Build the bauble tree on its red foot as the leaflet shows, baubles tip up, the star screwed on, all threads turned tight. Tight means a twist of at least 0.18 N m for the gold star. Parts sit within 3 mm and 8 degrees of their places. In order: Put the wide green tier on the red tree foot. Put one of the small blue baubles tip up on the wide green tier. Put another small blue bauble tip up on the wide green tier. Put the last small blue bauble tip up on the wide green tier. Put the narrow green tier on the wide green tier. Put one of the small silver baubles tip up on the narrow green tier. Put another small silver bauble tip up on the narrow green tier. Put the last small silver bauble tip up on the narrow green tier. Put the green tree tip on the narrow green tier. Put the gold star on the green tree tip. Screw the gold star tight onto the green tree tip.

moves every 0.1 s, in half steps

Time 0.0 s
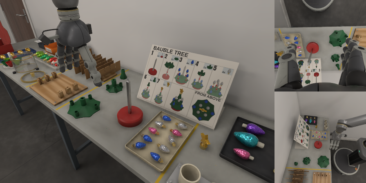C534 R453571387500600500427500569152t500408676i530590678m500590678r470590678e401469310

hold
B505500500
B516500500
B531500500
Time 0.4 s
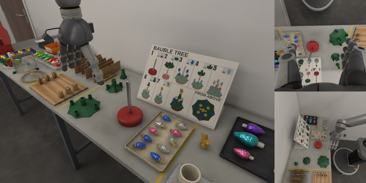C534 R455571390500600500427500569152t500408676i530590678m500590678r470590678e403469312

B544500500
B552500500
B554500500
B551500500
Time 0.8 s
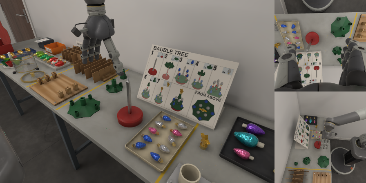C534 R470571405500600500427500569152t500408676i530590678m500590678r470590678e418469328

B543500500
B531500500
B515500500
hold
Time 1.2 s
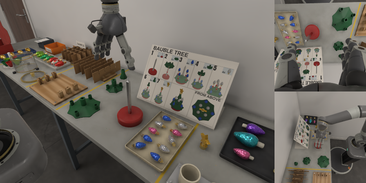C534 R479572416500600500427500569152t500408676i530590678m500590678r470590678e428469338

hold
hold
hold
hold
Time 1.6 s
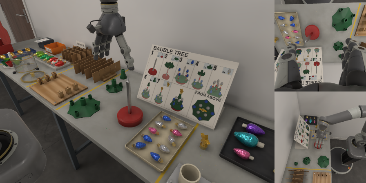C534 R479571415500600500427500569152t500408676i530590678m500590678r470590678e427469338

hold
Ri500501500r500501500
Ri500508497r500508497
Ri500517491r500517491
Ri500528483r500528483
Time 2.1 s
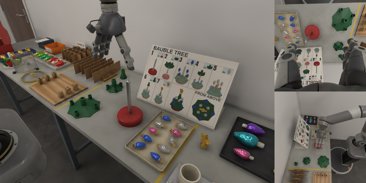C534 R479571415500600500427500569152t500408676i530598675m500590678r470598675e427469338

Ri500523485r500523485
Ri500516489r500516489
Ri500508493r500508493
hold
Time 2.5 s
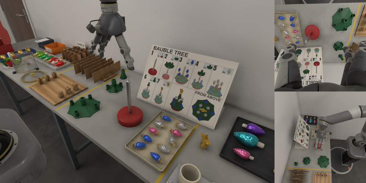C534 R479571415500600500427500569152t500407676i530622659m500590678r470622659e427469338

Ri500502498r500502498
R503504501t500506500m500494500
R512520503500498500500t500512500m500488500
R524538508500496500500t500511500m500489500
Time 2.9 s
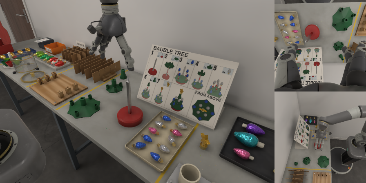C534 R479572415500600500427500568152t500411676i530622660m500586679r470622660e428469339

R537560513500492500500t500510499m500491499
R548576517500486500500m500497499
R555588518500480500500t500500499m500497500
R556592520502478499500t500500499m500499500
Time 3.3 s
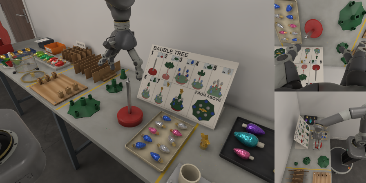C534 R490589419499600499420500560130t500422676i530622659m500575678r470622659e439475348

R553588519502478499500t500501500
R547576515501480497500t500503501i500502498m500492501r500502498
R537558513501486497500t500502500i500504496m500499500r500504496
R524538508502492499500t500501500m500501500
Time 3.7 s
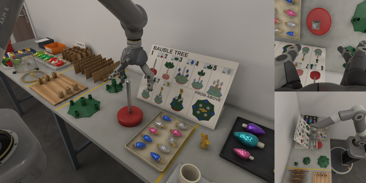C534 R500606423500600499413500549124t500423676i530622660m500570679r470622660e451484356

R511516504
Rm500502500
hold
hold
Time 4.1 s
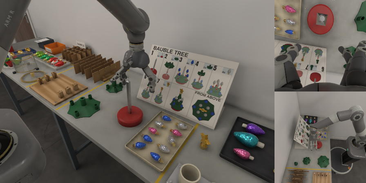C534 R501608423500600500412500547127t500424676i530622660m500574678r470622660e452485357

R485498501499502498500t500506500i500503497m500495500r500503497
R463496502499506498500t500513500m500489500
R442492504500510496500m500489500
R427490506499516494500m500489500
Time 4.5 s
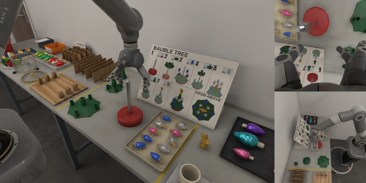C534 R494608424502600500414502551108t500433676i530621660m500564678r470621660e447482357

R416490505497522490500t500505500m500489500
R410490506498528487500t500504500m500489500
R412490507500532487500t500507500m500489500
R420492505501532488500t500508500m500488500
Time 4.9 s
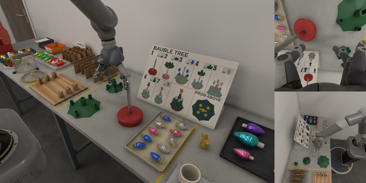C534 R475605425511599498427509568090t500438676i530621660m500552678r470621660e434477356

R425494505501530488500t500509500m500488500
R429496505500530487500t500509500m500488500
R431496504502532486500t500509500m500488500
R434500505503534488500t500511500m500494500
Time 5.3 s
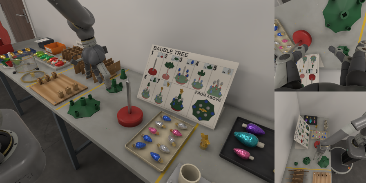C534 R459604426520598496447514583065t500448676i530621660m500537678r470621660e423474356

R438500505505534487500t500512500m500495500
R437502504504532485500t500512500
R437502504506534484500t500507500m500499500
R440504505507534483500t500505499i500502498m500490498r500502498
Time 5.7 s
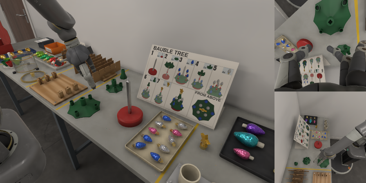C534 R446605427529595493472515595049t500461676i530621660m500533678r470621660e415474358

R442508504509534482500t500503500i500504497m500499500r500504497
R444514503509536482500t500505499m500494499
R445520502511536481500t500504500m500504500
R451526504513536480500m500503500
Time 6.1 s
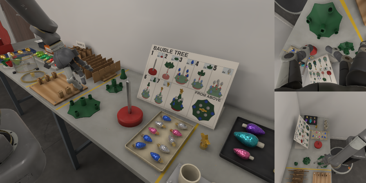C534 R435607427539592491497511599040t500464676i530624658m500528678r470623658e406476362

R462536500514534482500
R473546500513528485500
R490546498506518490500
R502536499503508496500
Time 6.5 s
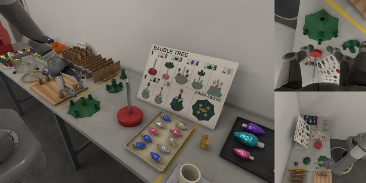C534 R427616427548587488522501597041t500466676i530625657m500531678r470625657e399482371

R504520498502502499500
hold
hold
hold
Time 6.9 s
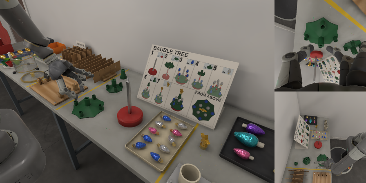C534 R428619427549586488523500597041t500466676i530625657m500531678r470625657e398483372

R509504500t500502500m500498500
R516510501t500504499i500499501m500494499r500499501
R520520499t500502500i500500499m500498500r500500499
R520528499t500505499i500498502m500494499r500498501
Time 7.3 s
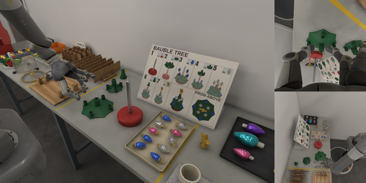C534 R431621427549587488523500597036t500469675i530624658m500528677r470624658e399484374

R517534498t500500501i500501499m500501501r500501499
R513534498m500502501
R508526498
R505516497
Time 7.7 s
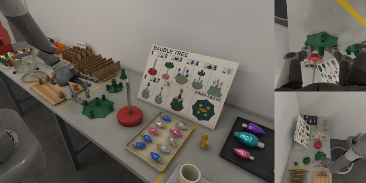C534 R434628427549586488523500597036t500469676i530624657m500528678r470625656e399488378

hold
hold
hold
R494482501t500498500m500503500
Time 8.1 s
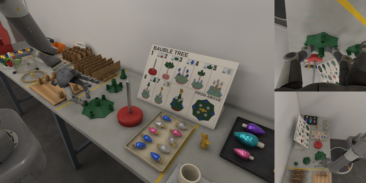C534 R434629427549587488523500597037t500469676i530625657m500529678r470625657e399488379

R492462502
R504446500
R524442499
R552456497
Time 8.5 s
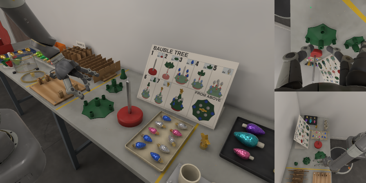C534 R437617427549587489523500597041t500467676i530625657m500531678r470625656e401482372

R566478495
R553504494
R530522497
R510518497
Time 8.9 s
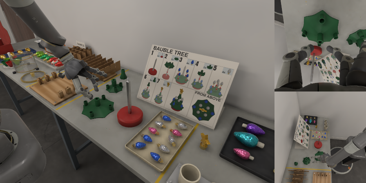C534 R446619426548587488523500597042t500467676i530625657m500532678r470625657e406482372

R502506499
hold
hold
R504518500t500501500m500499500
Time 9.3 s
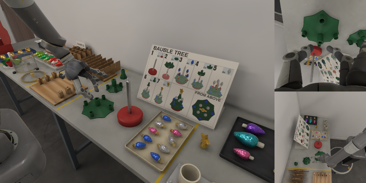C534 R446619426549587489523500597041t500467676i530625657m500532678r470625656e405482372

R510536497t500504499i500498502m500495499r500498502
R513542498t500502500i500500501m500498500r500500501
R510536497t500504499i500499501m500495499r500499501
R505526497t500500499i500500499m500501500r500500499
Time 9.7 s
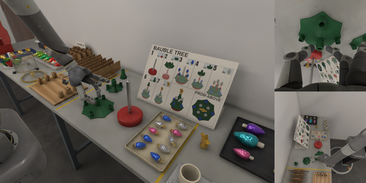C534 R449628426549586488523500597035t500470676i530623658m500528678r470623658e406486378

R504516498t500499500m500501500
Ri500504496r500504496
Ri500503497r500505496
R500500500i500503497
